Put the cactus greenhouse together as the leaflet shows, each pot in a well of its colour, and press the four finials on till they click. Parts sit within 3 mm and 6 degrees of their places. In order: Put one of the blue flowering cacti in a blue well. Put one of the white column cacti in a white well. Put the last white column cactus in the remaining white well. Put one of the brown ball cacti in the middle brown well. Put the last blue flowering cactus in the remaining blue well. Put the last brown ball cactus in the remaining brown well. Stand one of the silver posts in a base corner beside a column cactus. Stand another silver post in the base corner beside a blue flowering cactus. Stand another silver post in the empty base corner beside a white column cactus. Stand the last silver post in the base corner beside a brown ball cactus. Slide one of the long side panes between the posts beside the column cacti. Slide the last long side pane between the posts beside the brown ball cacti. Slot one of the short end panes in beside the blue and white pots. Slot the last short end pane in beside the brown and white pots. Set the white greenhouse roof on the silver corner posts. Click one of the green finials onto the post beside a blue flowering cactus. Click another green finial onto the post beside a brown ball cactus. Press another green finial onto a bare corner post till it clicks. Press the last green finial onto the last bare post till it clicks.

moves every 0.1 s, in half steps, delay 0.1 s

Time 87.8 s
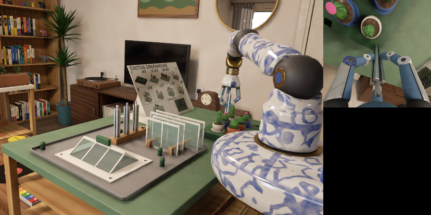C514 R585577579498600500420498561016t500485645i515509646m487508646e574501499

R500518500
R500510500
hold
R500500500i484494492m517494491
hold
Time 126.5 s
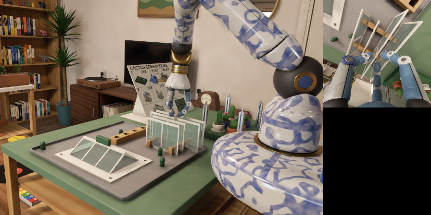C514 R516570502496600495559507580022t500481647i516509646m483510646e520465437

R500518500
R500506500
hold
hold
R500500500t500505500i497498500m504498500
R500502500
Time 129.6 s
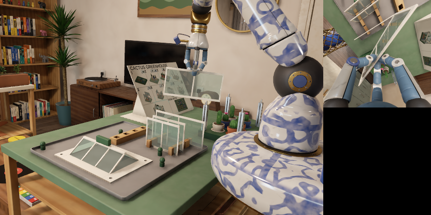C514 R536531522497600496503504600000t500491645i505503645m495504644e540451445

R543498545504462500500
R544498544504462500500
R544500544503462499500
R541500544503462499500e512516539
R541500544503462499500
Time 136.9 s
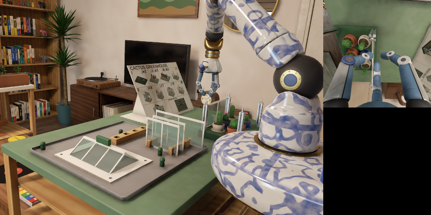C514 R551555539501600501462499593021t500481647i516509647m484509647e540462463

R462500462500538500500
R462500462500536500500e470498464
R462500462499536502500
R462502462497538501500
R463504463497538501500
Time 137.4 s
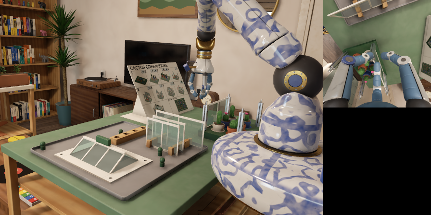C514 R541555529500600501496499600021t500481647i516509647m484509647e533460453

R464508461500536500500
R463508460500536500500
R462512462499536502500
R463516463499536502500
R463518463500538500500e473512466
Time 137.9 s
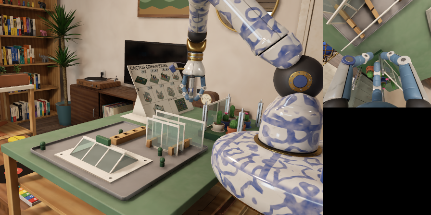C514 R531557519500600501530499595021t500481647i516509647m484509647e527460444

R462518462498538499500e470516467
R463524463497534501500e473516471
R469530469499528502500
R480524479500520500500
R490512490500510500500
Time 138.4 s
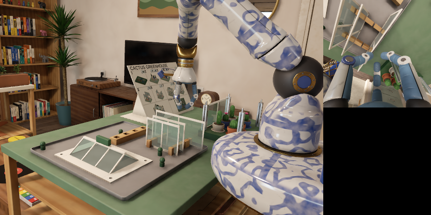C514 R522564510500600500558500582021t500481647i516509647m484509647e521464437

hold
hold
R502498501
hold
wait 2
R498524499
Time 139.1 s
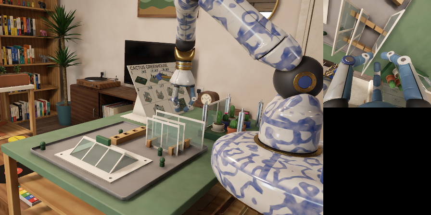C514 R522564509500600500560500580021t500481647i516509647m484509647e521464437

R498546499
R498548499
R500536500
R501520498
hold
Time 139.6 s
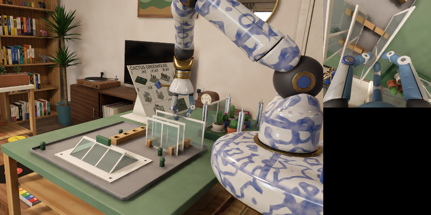C514 R521574509500600500560500580021t500481647i516509647m484509647e518468440

R500500500
hold
Rt500503500i498498500m503499500
Rt500505500i496497500m505498500
R500500500t500505500i495497500
Rt500505500i495498500m505497500
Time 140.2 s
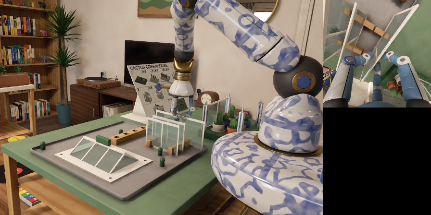C514 R521574509500600500559500580015t500485647i514508647m487508647e518468440

Rt500505500i495497500m505497500
Rt500505500i495497500m505497500
Rt500501500i495497500m505497500
Rt500500499i494496499m500499499
Rt500512494i486491491m513491491
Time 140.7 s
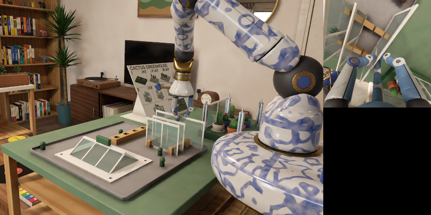C514 R521574509500600500560500580004t500488647i508505648m492505648e518468440

Rt500523486i476485479m525485479
R500496500t500530479i469481468m533481468
R502478501m532481469
R504456500500498500500t500528481i469481469
R520446505500488500500t500527481m531481470
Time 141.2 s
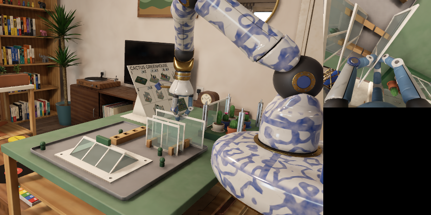C514 R521571509500600500559500580000t500491646i505504646m495504645e520466439

R540448511500478500500e527470501
R555458517500470500500e530472512
R561468519500464500500e533474519
R563472520500462500500e536474521
R564472521499464497500e539476520
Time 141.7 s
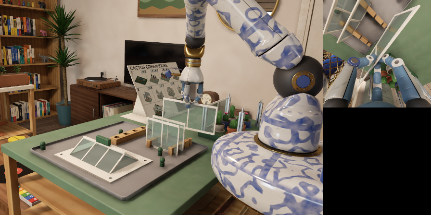C514 R533560512499600500538500593000t500491646i504504646m495504645e529458442

R565470519499464497500e539476520
R564470518500464500500e537478519
R564472518500464500500e538480517
R563472520501462498500
R563472520501462498500
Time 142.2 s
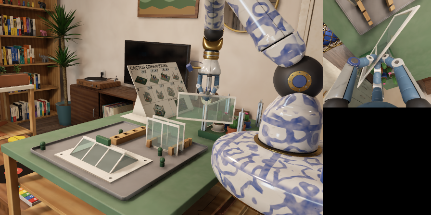C514 R551553517500600500505500600000t500491646i504504646m495504645e540452446

R564470518500464500500
R564470521500464500500
R564472521499464497500
R564472518499464497500
R564472518501462498500
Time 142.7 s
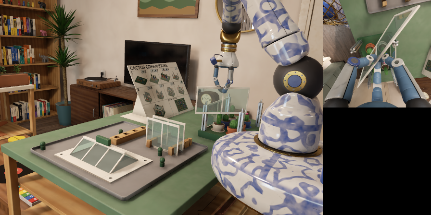C514 R568545523500600500471500596000t500491646i504504646m495504645e550449451

R564472518500464500500
R563472520500464500500
R563472520501464498500
R564472518501464498500
R564472518500462500500
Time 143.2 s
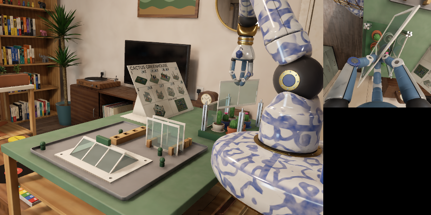C514 R584538527500600500440500580000t500491646i504504646m495504645e560447456

R561474519500464500500e526504524
R555486517501468498500
R543500513501474498500
R527504506500486500500
hold
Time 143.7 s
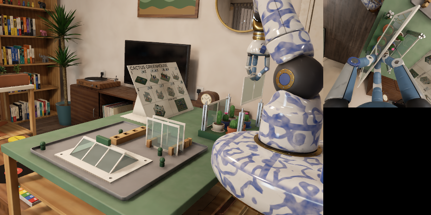C514 R598535532500600500420500560000t500491646i504504646m495504645e566448461

R500500500
R498500499501500498500
R500500500
hold
hold
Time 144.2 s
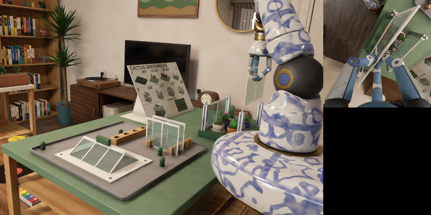C514 R599535532500600500419500559000t500491646i504504646m495504645e565448461

R499508502499498502500
R497516501
R498520499499498502500
R498516499
R500510500
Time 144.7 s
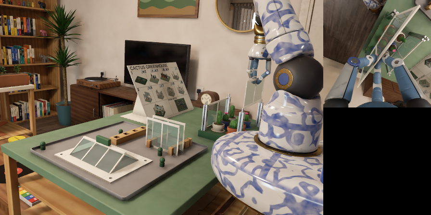C514 R598538532499600499419500558000t500491646i504504646m495504645e566449463

hold
hold
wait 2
R498504499
R499510497
R499514497
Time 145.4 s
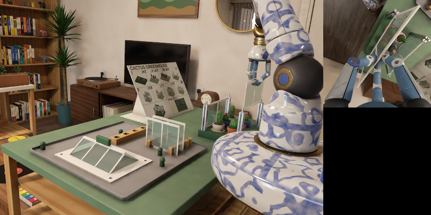C514 R598540531499600499419500558000t500491646i504504646m495504645e565450463

R500512500
R500506500
R500502500
hold
hold
R500512500
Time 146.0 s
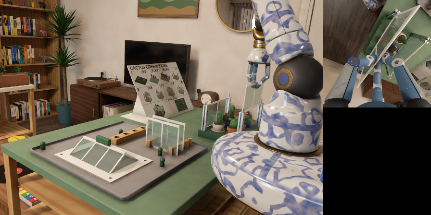C514 R598542531499600499419500558000t500491646i504504646m495504645e565450463

R500528500
R500546500
R500558500
R500566500
R500570500e492528530
